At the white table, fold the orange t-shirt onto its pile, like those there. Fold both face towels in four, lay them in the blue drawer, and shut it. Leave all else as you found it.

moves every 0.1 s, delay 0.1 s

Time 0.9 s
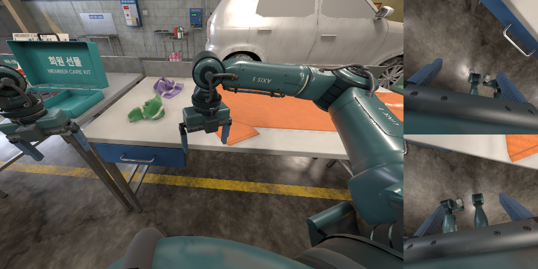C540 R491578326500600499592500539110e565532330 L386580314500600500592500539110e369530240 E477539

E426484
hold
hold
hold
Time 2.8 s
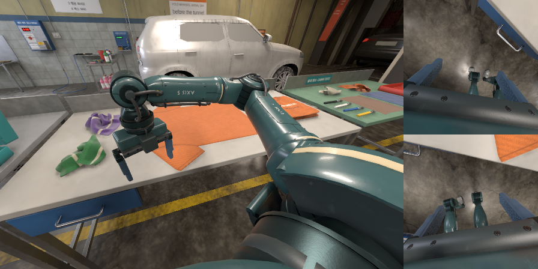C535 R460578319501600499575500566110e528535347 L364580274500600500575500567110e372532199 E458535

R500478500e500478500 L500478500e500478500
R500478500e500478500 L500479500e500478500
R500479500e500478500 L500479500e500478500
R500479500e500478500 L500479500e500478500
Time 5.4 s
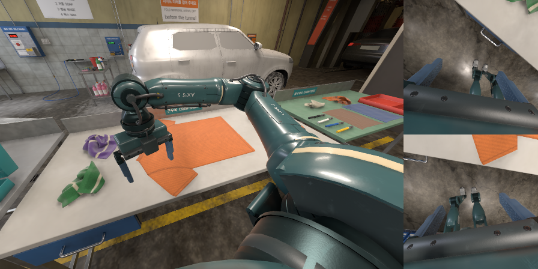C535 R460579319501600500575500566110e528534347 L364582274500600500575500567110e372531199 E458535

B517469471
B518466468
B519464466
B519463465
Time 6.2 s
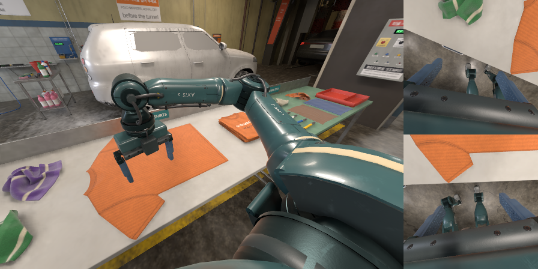C535 R460579319501600500575500566110e528534347 L364582274500600500575500567110e372531199 E458535

B518465467
B517467469
B516469472
B514473475
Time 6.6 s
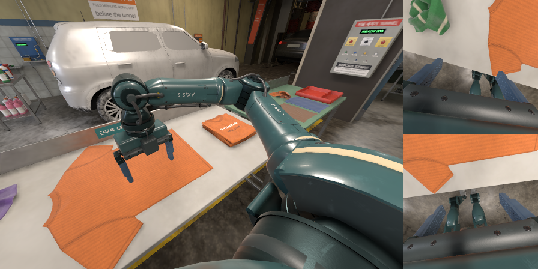C535 R460579319501600499575500566110e528534347 L364582274500600500575500567110e372531199 E458535

B512477478
B511481482
B509485486
B506489489
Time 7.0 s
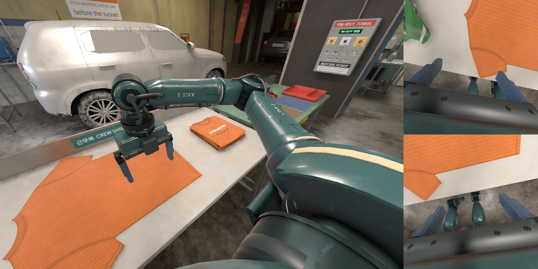C535 R460579319500600499575500566110e528534347 L364582274500600500575500567110e372531199 E458535

B503494494
hold
hold
hold
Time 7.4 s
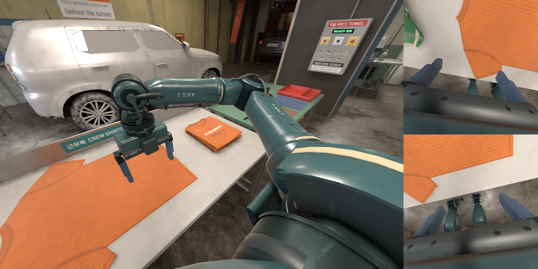C536 R460579319500600499575500566110e528534347 L364582274500600500575500567110e372531198 E458535

hold
hold
hold
hold
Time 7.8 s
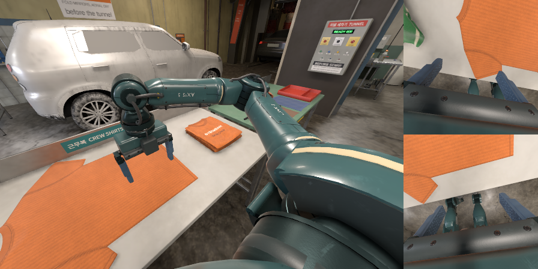C535 R460579319501600499575500566110e528534347 L364582274500600500575500567110e372531199 E458535

E505502
E525508
E557518
E590528
E613535
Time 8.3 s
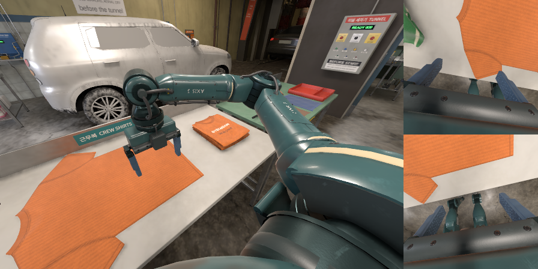C537 R468578322500600499581500559110e539533344 L369581286500600500580500560110e370531210 E463537

E620537
E608533
E579524
hold
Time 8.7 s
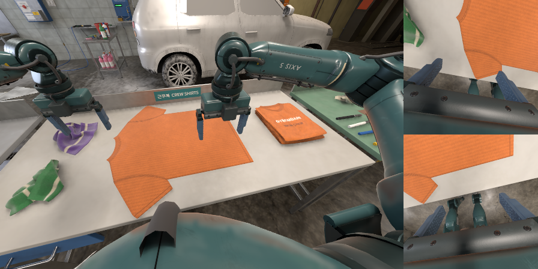C546 R515575325500600499599500515110e587530311 L410578339500600500599500515110e376528272 E491545

hold
hold
hold
hold
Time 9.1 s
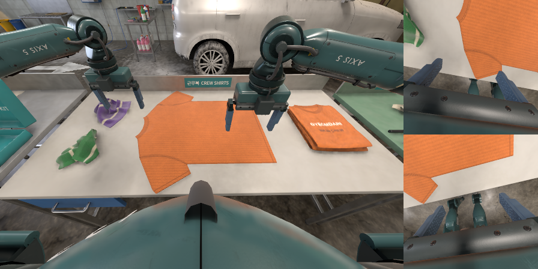C548 R529574321500600499600500500110e599529297 L428577351500600500600500500110e384527290 E500548

hold
hold
R505500502500503500500 L502500496500497500500
R510501505500506500495 L505500491500494500495
R515502507500509500500 L508501487500491500500
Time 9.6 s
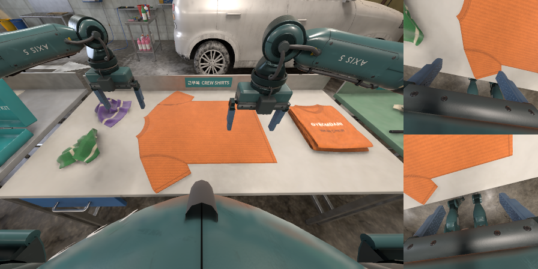C548 R531574322500600499600500497110e600529296 L429577350500600500600500503110e384527290 E500548

R519503509500512500494 L510502484500488500493
R522504510500514500500 L511504482500486500500
R523506510500514500496 L511505481500485500496
R523508511500515500500 L511507481500485500500
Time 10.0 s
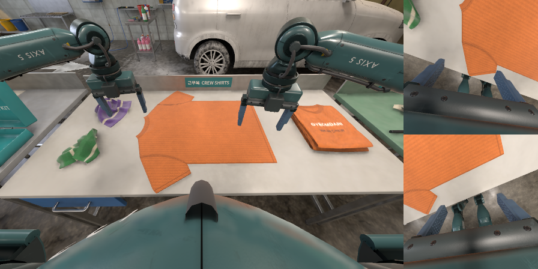C548 R539576326500600499598500479098e604530292 L433578343500600500598500521098e382527288 E500548

R522509511500515500496 L511509481500485500496
R521510510500515500500 L511510482500485500500
R520512510500515500496 L511511483500485499496
R519513509501516500500 L510512483499484499500
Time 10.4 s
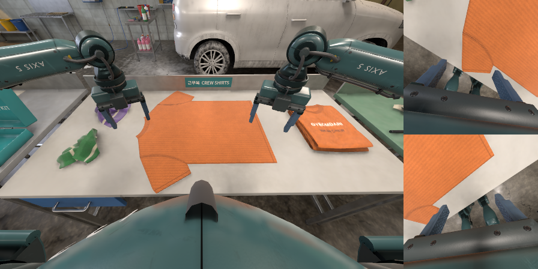C548 R549580330500600499590500457090e609533288 L438582335500600501590500543090e380528286 E500548

R519514509501516500497 L509513483499484500497
R518515509500515500500 L510513484500485500500
R518516509500515500496 L510514486500485500496e501501501
R517517508500515500500 L509516486500484500500e501500501
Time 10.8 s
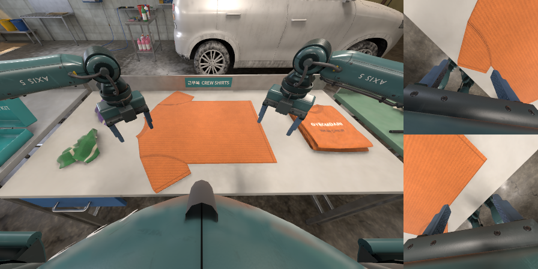C548 R557586334500600499578500437083e612536284 L442588328500600500578500563083e379529286 E500548

R516517508500515500496 L508516486500485500496e499503500
R515518508500515500500 L508517486500485500500
R515518507500515500496 L507517488500485500496
R515519507500515500500 L507518489500485500500
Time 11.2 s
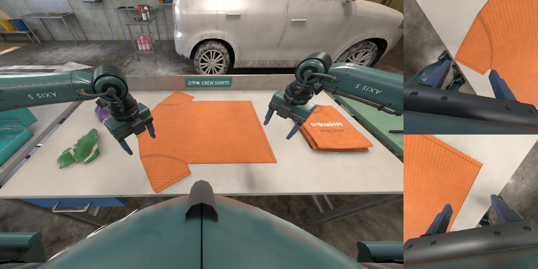C548 R564594337500600499562499421075e614538282 L446595322500600500562500579075e379531286 E500548

R514520506501515500496 L507519489500484500496
R512520506501515500500 L507519489500484500500
R512520506500515500494 L507519489500485499494
R511521506500515500500 L506520490500485499500
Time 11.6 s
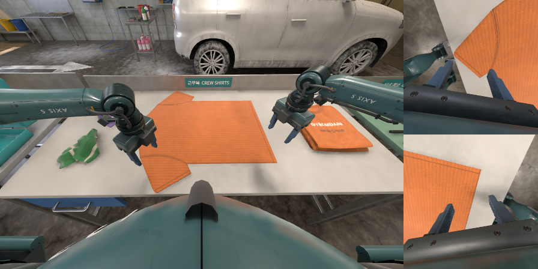C548 R570603340500600500542500409067e615541281 L449603317500600500541500591067e380534288 E500548

R511523505500516500494e499504501 L505523491500484500494
R510526504500516500500 L505526492500485500500
R509529505500515500494 L505528493500485500494
R507530504500514500500 L504529494500486500500
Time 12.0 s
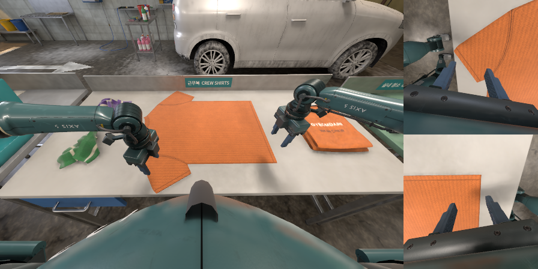C548 R575614342500600500519500402055e615544281 L451614313500600500519500598055e382539289 E500548

R506527503501512500500 L503527495500488500500
R505522502501510500497 L503523496500490500497e504508504
R504517502500507500500 L502517497501492500500e504506503
R502508501500504500500 L501508499501496500500
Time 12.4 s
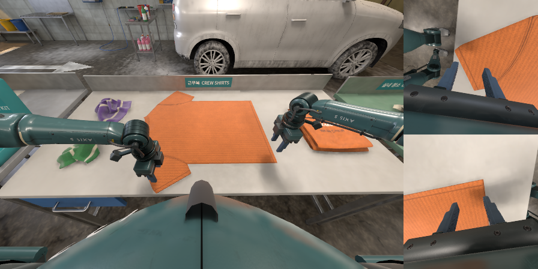C548 R577624343500600500502500400050e614548281 L452625311500600500502500600050e384545291 E500548

L500503499
hold
hold
R501507500 L500507500
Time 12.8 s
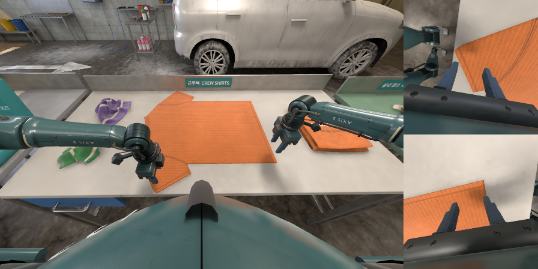C548 R578626343500600500500500400050e614549281 L452626311500600500500500600050e384546291 E500548

R501514500 L499514499
R502520499 L499520498
R503523499 L499523498
R503523499 L499523498
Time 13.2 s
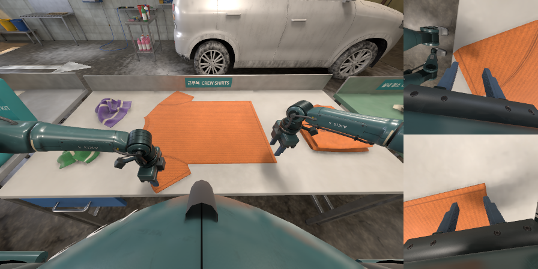C548 R579633343500600500500500400050e613551282 L452633310500600500500500600050e385549291 E500548

R502522499 L499521499
R501518500 L499517500
R500514500 L500514500
R499510500 L500510500
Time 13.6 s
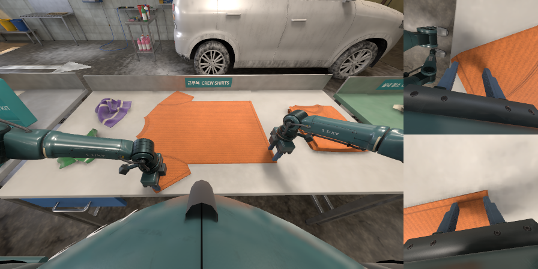C548 R579641342500600500500500400050e611555282 L452641310500600500500500600050e386553291 E500548

R500507499 L500507500
R500504500 L500504500
L500504500
R500501501
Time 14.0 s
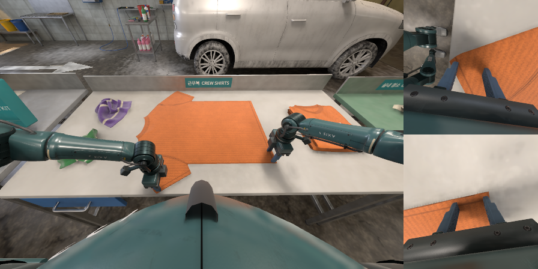C548 R579644342500600500500500400050e610557283 L452643310500600500500500600050e387555292 E500548

hold
hold
R500502501 L500505500
L500506500
R500503500 L500507500
R500504500 L500508500
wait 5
R500503500 L500505500
R500502500 L500503500
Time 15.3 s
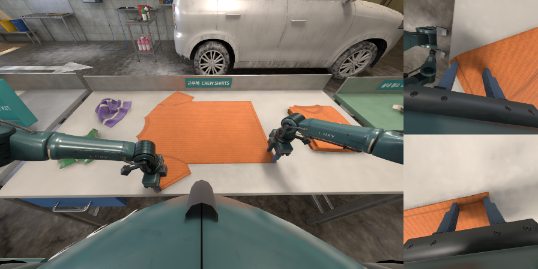C548 R579644343500600500500500400050e610557284 L452643310500600500500500600050e387555292 E500548

L500502500
hold
hold
R500502500500500500495 L500503500500500500495
hold
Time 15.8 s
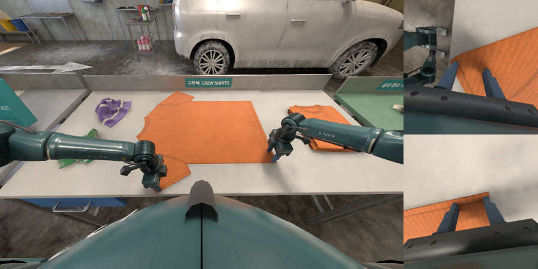C548 R579644342500600500500500400049e610557283 L452643310500600500500500600050e387555292 E500548

hold
hold
R500502500500500501494 L500503500500500500494
hold
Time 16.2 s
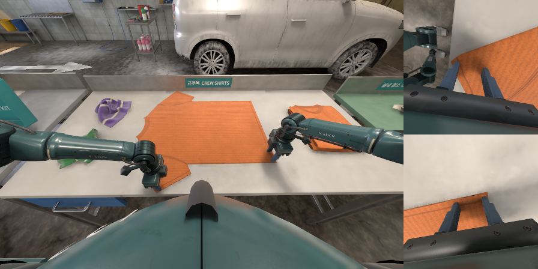C548 R579644343500600500500500400041e610557283 L452643310500600500500500600041e387555292 E500548

hold
hold
R500502500499500500495 L499502500500500500495
hold
hold
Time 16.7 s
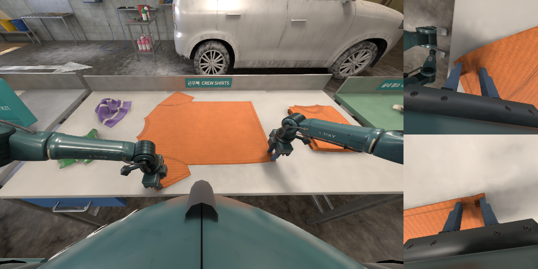C548 R579644343500600500500500400034e610557283 L452643310500600500500500600035e387555292 E500548

hold
R500502500500500500495 L500503500500500500494
hold
hold
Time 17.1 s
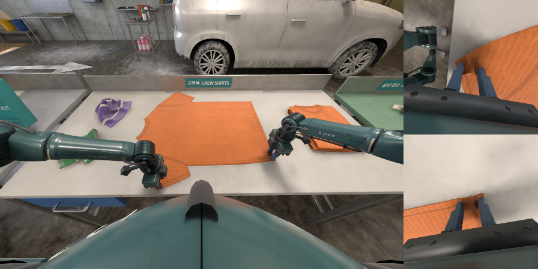C548 R579644343500600500500500400029e610557283 L452643310500600500500500600029e387555292 E500548

hold
R501502499500500500494 L499502500500500501495
hold
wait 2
R500502500500500499495 L499503500500500500494
